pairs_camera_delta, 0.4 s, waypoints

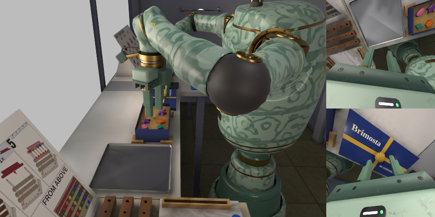R 0 -92 1230, 1 90 43, -67 -32 67, 48. L -24 0 684, 1 90 44, 54 -38 75, 36. Base. Camera 1367, -1 -90 -43

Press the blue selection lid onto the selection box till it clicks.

R: position x=+1 y=+25 z=+11 | L: position x=+1 y=+0 z=-1 | base forward=+0 left=+0 turn_left=+0.0
